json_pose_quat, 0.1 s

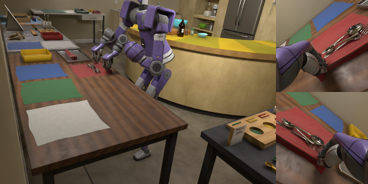R 382 -89 911, -1 0 -100, 100 2 -1, 0, tips 15 36 125, 24 47 125, 7 49 126, -10 43 56. L 379 109 911, -1 0 -100, -100 -2 1, 0, tips 15 -37 125, 25 -48 125, 7 -49 126, -10 -43 56. Base. Camera 953 1445 1409, -48 -77 -41, -86 50 8
{"right": {"position": [0.382, -0.089, 0.911], "rotation": [0.004, -0.700, -0.714, 0.003], "gripper": 0.000, "thumb": [0.015, 0.036, 0.125], "index": [0.024, 0.047, 0.125], "middle": [0.007, 0.049, 0.126], "ring": [-0.010, 0.043, 0.056]}, "left": {"position": [0.379, 0.109, 0.911], "rotation": [0.003, 0.713, -0.701, -0.005], "gripper": 0.000, "thumb": [0.015, -0.037, 0.125], "index": [0.025, -0.048, 0.125], "middle": [0.007, -0.049, 0.126], "ring": [-0.010, -0.043, 0.056]}, "base": [0.000, 0.000, 0.000]}

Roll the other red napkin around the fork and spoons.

{"right": {"position": [0.391, -0.089, 0.922], "rotation": [0.014, -0.700, -0.714, 0.012], "thumb": [0.017, 0.052, 0.120], "index": [0.022, 0.042, 0.123], "middle": [0.006, 0.041, 0.122]}, "left": {"position": [0.387, 0.110, 0.923], "rotation": [0.012, 0.713, -0.701, -0.014], "thumb": [0.016, -0.051, 0.121], "index": [0.022, -0.042, 0.122], "middle": [0.006, -0.043, 0.122], "ring": [-0.010, -0.042, 0.056]}}
